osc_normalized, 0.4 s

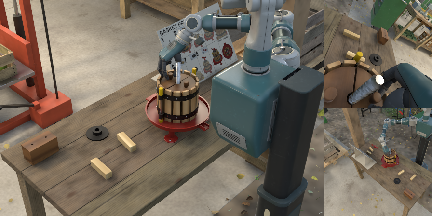R 554 -186 218, -5 3 -100, 41 91 1, 19, tips 15 28 125, 25 63 126, 6 62 126, -10 43 56, -22 42 51. Base. Camera -572 988 1258, 57 -57 -59, -71 -71 0

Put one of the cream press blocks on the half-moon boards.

[0.001, -0.001, 0.010, 0.000, 0.000, 0.000, 0.44, -0.001, 0.001, 0.000, -0.003, 0.015, 0.000, 0.000, 0.015, 0.000, 0.001, -0.011, 0.037, 0.002, -0.014, 0.037, 0.000, 0.000, 0.000]
